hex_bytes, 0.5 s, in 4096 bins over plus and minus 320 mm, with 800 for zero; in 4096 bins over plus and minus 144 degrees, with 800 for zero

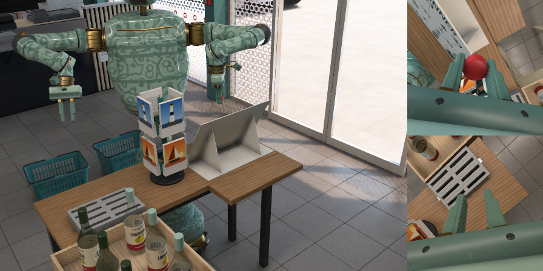R -532 627 1395, 6 88 -47, -99 -1 -13, 26. L 48 653 1602, 7 100 -1, -13 0 -99, 31. Base. Camera 1772, -2 46 89, 100 3 0

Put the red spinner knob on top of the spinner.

800800800800800800C434E987D62A7FF7FE804C62800800800
